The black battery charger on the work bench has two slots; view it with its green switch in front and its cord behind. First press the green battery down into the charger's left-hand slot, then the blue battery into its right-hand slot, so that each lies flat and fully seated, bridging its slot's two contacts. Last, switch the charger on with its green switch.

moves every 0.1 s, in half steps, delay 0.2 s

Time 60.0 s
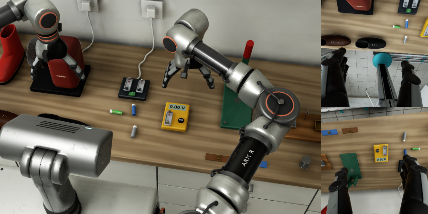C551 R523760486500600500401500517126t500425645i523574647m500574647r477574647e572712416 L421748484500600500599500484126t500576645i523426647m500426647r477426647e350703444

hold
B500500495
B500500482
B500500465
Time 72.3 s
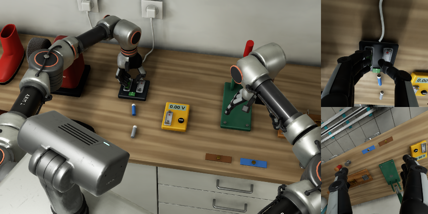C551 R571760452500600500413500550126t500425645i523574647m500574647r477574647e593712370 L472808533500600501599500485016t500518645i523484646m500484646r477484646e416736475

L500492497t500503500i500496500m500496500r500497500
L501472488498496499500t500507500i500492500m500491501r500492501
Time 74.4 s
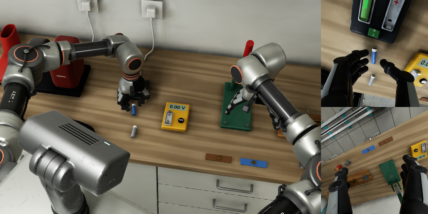C551 R571760452500600500413500550126t500425645i523574647m500574647r477574647e593712370 L476812506500600500600500506025t500522644i523478646m500479646r477479646e402733476

L500518500t500494498i500504499m500503499r500504499
L500512500t500504502i500500501m500500501r500500501
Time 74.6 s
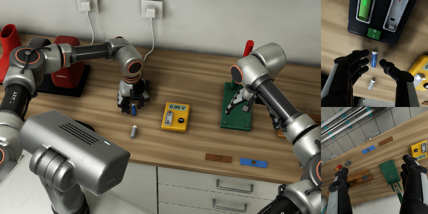C551 R571760452500600500413500550126t500425645i523574647m500574647r477574647e593712370 L475816506500600500600500506020t500518643i523480646m500480646r477481646e402734476

L500506500
hold
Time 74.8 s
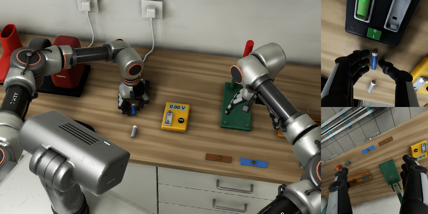C551 R571760452500600500413500550126t500425645i523574647m500574647r477574647e593712370 L475817506500600500600500506019t500517643i523481646m500481646r477481646e402735476

L500504500r500499500
Li500499500
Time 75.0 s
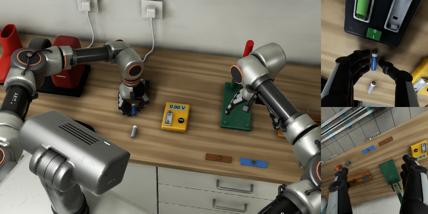C551 R571760452500600500413500550126t500425645i523574647m500574647r477574647e593712370 L475817506500600500600500506021t500520645i523481647m500481647r477481647e402735476

Lt500498500i500502500m500503500r500503500
Lt500496500i500505500m500505500r500505500
hold
Lt500496500i500505500m500505500r500505500
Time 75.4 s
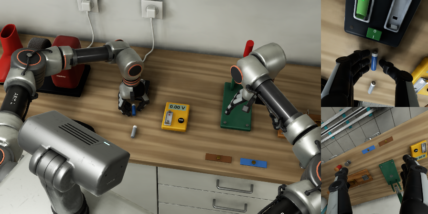C551 R571760452500600500413500550126t500425645i523574647m500574647r477574647e593712370 L475817506500600500600500506020t500520645i523482647m500482647r477482647e402735476

Lt500496500i500505500m500505500r500505500
Lt500496500i500505500m500505500r500505500
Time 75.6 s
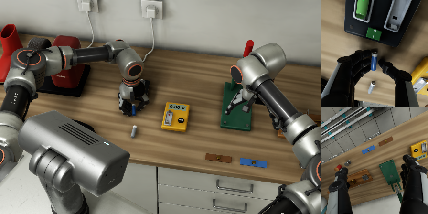C551 R571760452500600500413500550126t500425645i523574647m500574647r477574647e593712370 L476817506500600500600500506015t500517645i523485647m500485647r477485647e402735476

Lt500501500i500505500m500505500r500505500
Lt500496498i500502499m500502499r500502499
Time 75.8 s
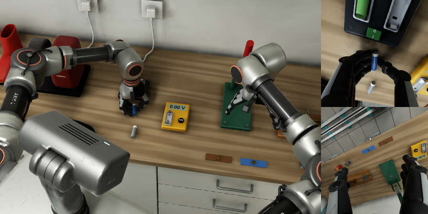C551 R571760452500600500413500550126t500425645i523574647m500574647r477574647e593712370 L476817506500600500600500506012t500516645i523487647m500487647r477487647e402735476

Lt500487494i500505497m500505497r500505497
Lt500479491i500509496m500509496r500509496
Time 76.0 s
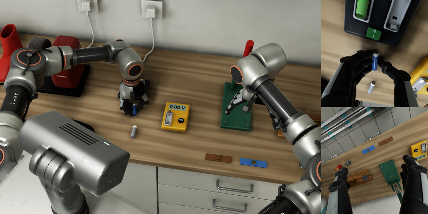C551 R571760452500600500413500550126t500425645i523574647m500574647r477574647e593712370 L475817506500600500600500506011t500517645i523488647m500489647r477489647e402735476

Lt500478490i500510496m500510496r500510496
hold
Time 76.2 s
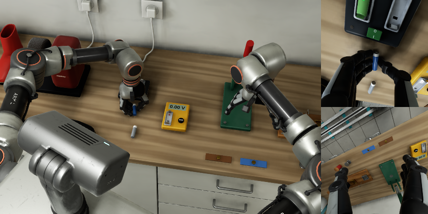C551 R571760452500600500413500550126t500425645i523574647m500574647r477574647e593712370 L476817506500600500600500506009t500516644i523489646m500489646r477489646e402735476

Li500511496r500511496
Lm500511496
hold
L499500502
L499486502
L501466506500502500500
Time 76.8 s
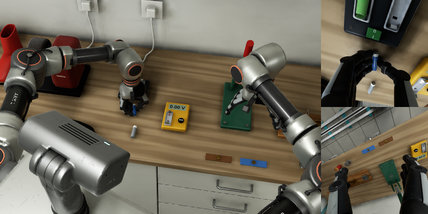C551 R571760452500600500413500550126t500425645i523574647m500574647r477574647e593712370 L476817506500600500600500506008t500514644i523489646m500489646r477489646e402735476

L504438515500506500500
L506418529500512500500
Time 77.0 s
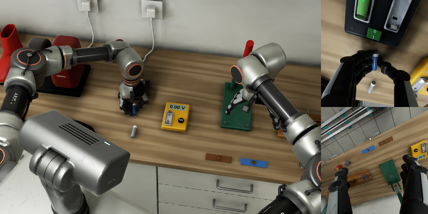C551 R571760452500600500413500550126t500425645i523574647m500574647r477574647e593712370 L475815506500600500600500506008t500514644i523489646m500489646r477489646e402733476

L513422551500516500500
L518440571500520500500
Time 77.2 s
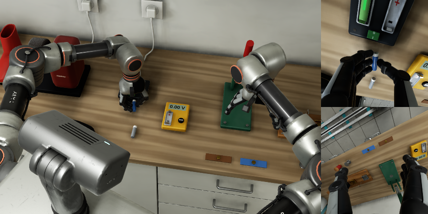C551 R571760452500600500413500550126t500425645i523574647m500574647r477574647e593712370 L476808508500600500600500503008t500514644i523489646m500489646r477489646e402730476

L520470583500520500500
L521500585502516501500
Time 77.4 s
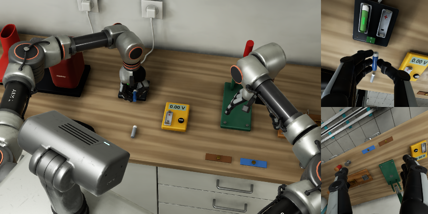C551 R571760452500600500413500550126t500425645i523574647m500574647r477574647e593712370 L477800515500600500600500496008t500514644i523489646m500489646r477489646e407728476

L516528565502510501500
L510542541502506501500
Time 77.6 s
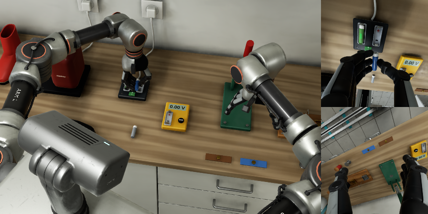C551 R571760452500600500413500550126t500425645i523574647m500574647r477574647e593712370 L479797524500600499599500489008t500514644i523489646m500489646r477489646e416729475

L505538521
L503526507
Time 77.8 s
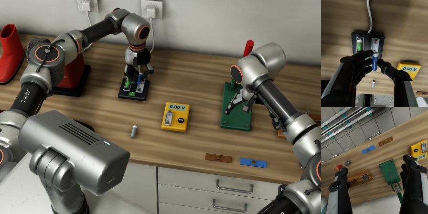C551 R571760452500600500413500550126t500425645i523574647m500574647r477574647e593712370 L481801530500600499599500485008t500514644i523489646m500489646r477489646e423732474

L500514500
L500506500
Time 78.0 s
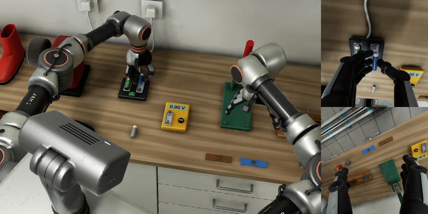C551 R571760452500600500413500550126t500425645i523574647m500574647r477574647e593712370 L481804532499600499599500485008t500514644i523489646m500489646r477489646e425734473

hold
hold
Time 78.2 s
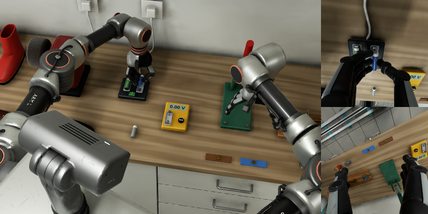C551 R571760452500600500413500550126t500425645i523574647m500574647r477574647e593712370 L481805532499600500599501485008t500514644i523489646m500489646r477489646e424735473

hold
hold
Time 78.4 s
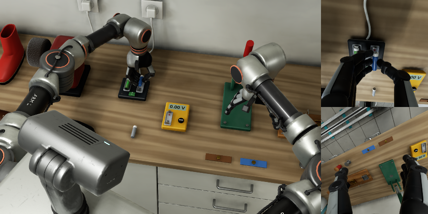C551 R571760452500600500413500550126t500425645i523574647m500574647r477574647e593712370 L481806532499600500599501485008t500514644i523489646m500489646r477489646e424735473

L497506500
L494514501
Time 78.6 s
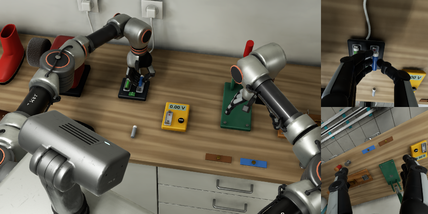C551 R571760452500600500413500550126t500425645i523574647m500574647r477574647e593712370 L481806532499600500599501485008t500514644i523489646m500489646r477489646e424735473

L497516500500498500500
L500512500
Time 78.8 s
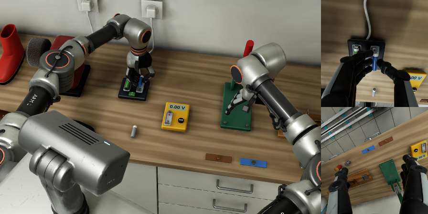C551 R571760452500600500413500550126t500425645i523574647m500574647r477574647e593712370 L481807532499600500599501485008t500514644i523489646m500489646r477489646e424735473

L501506498
L500504497
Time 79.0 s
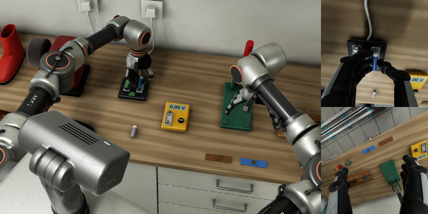C551 R571760452500600500413500550126t500425645i523574647m500574647r477574647e593712370 L481809532499600500599501486008t500514644i523489646m500489646r477489646e424736473

L500506497
L498510499
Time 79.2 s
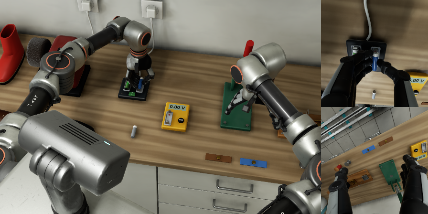C551 R571760452500600500413500550126t500425645i523574647m500574647r477574647e593712370 L481809532499600500599501486008t500514644i523489646m500489646r477489646e424736473

L500512500
L502512501
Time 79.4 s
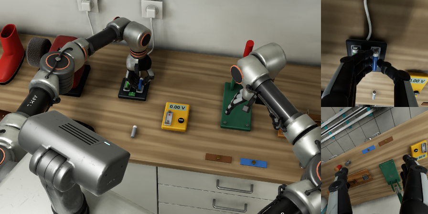C551 R571760452500600500413500550126t500425645i523574647m500574647r477574647e593712370 L481810532499600500599501486008t500514644i523489646m500489646r477489646e424737473

L502510501
L499508502
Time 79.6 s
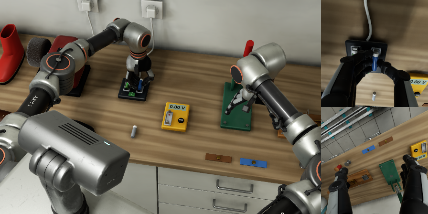C551 R571760452500600500413500550126t500425645i523574647m500574647r477574647e593712370 L481811532499600500599501486008t500514644i523489646m500489646r477489647e425737473

hold
hold
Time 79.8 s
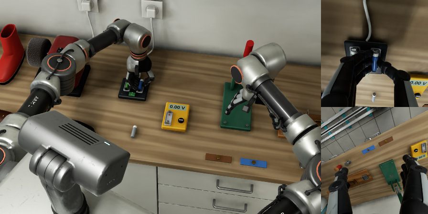C551 R571760452500600500413500550126t500425645i523574647m500574647r477574647e593712370 L481811532499600500599501486008t500514644i523489646m500489646r477489646e425738473

hold
Lt500490496i500506498m500506498r500506498
Lt500501500i500501500m500501500r500501500
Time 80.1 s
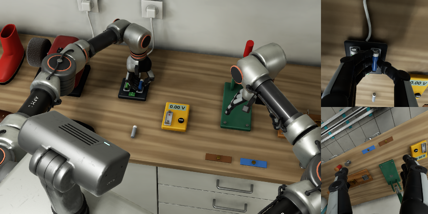C551 R571760452500600500413500550126t500425645i523574647m500574647r477574647e593712370 L481811532499600500599501486008t500514644i523489646m500489646r477489646e425738473

Li500499500m500499500r500499500
Lt500501500i500498500m500498500r500498500
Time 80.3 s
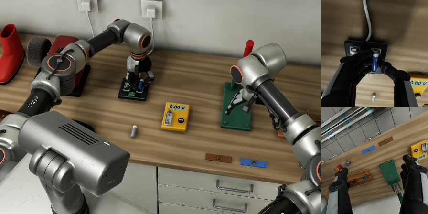C551 R571760452500600500413500550126t500425645i523574647m500574647r477574647e593712370 L481811532499600500599501486009t500516645i523489646m500489646r477489646e425738473

Lt500501499i500497500m500497500r500497500
Li500497500
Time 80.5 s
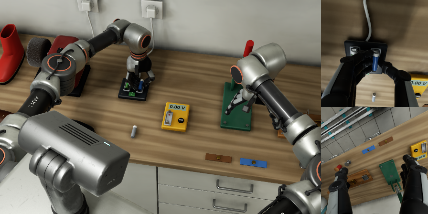C551 R571760452500600500413500550126t500425645i523574647m500574647r477574647e593712370 L481811532499600500599501486012t500518645i523488646m500488646r477488646e425738473

Lm500497500r500497500
Li500497501m500497501r500497501
L500498500i500497501m500497501r500497501
L500488500m500497501r500497501
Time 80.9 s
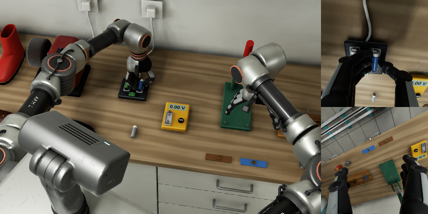C551 R571760452500600500413500550126t500425645i523574647m500574647r477574647e593712370 L481811532499600500599501486014t500518644i523487646m500487646r477487646e425738473

L504480501t500499500i500497500m500497500r500497500
L516476499t500499501m500498500r500498500
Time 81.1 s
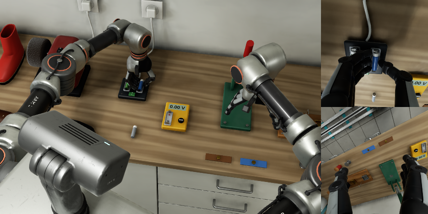C551 R571760452500600500413500550126t500425645i523574647m500574647r477574647e593712370 L481811532499600500599501486015t500518644i523485647m500485647r477485647e425737473

L520482497t500500501i500499500m500499500r500499500
L517496497500502500500
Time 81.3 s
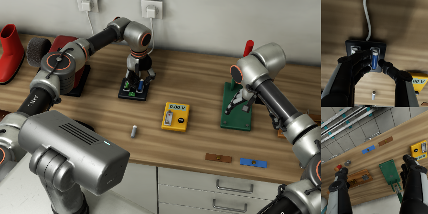C551 R571760452500600500413500550126t500425645i523574647m500574647r477574647e593712370 L482808532499600500599501486016t500518644i523484646m500483646r477484646e426736473

L510508500
L504516501
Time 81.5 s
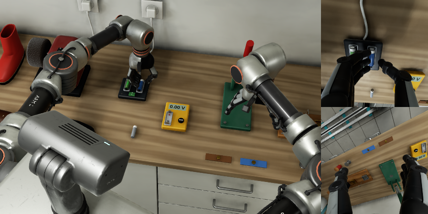C551 R571760452500600500413500550126t500425645i523574647m500574647r477574647e593712370 L484807531499600500599501485017t500518645i523483646m500483647r477483647e428736472

L500514500
hold
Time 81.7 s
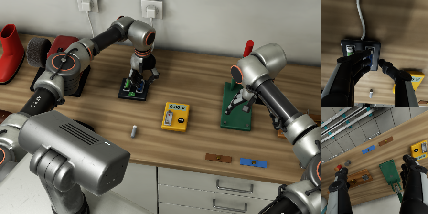C551 R571760452500600500413500550126t500425645i523574647m500574647r477574647e593712370 L485808531499600500599501485017t500518645i523483647m500483646r477484646e429737472

hold
hold
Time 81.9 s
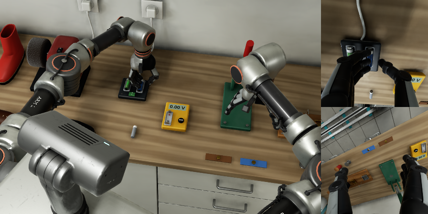C551 R571760452500600500413500550126t500425645i523574647m500574647r477574647e593712370 L484809531499600500599501485016t500518645i523483647m500484646r477484646e429737472

L498490496m500499501r500499501
L494472488
L483464466
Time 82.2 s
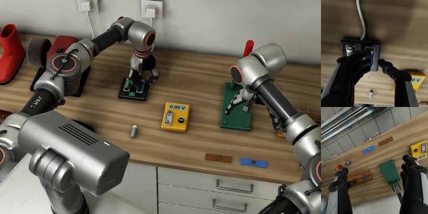C551 R571760452500600500413500550126t500425645i523574647m500574647r477574647e593712370 L484808531499600500599501485016t500518645i523483647m500484646r477484646e428736472

L471470440
L464496430e412476514
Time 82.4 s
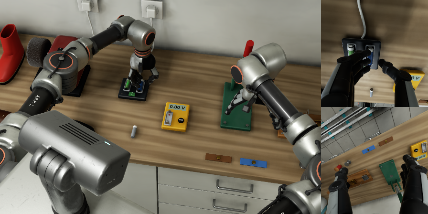C551 R571760452500600500413500550126t500425645i523574647m500574647r477574647e593712370 L484805529499600500599501485017t500518645i523483647m500483647r477483647e421733474

L464524433
L478536455
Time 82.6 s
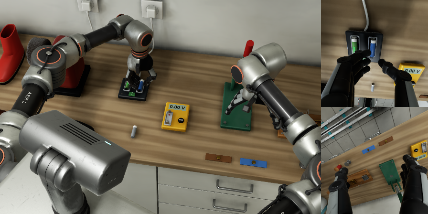C551 R571760452500600500413500550126t500425645i523574647m500574647r477574647e593712370 L480802522499600501599501485017t500518645i523483647m500483647r477483647e411730476

L491536479
L497528493
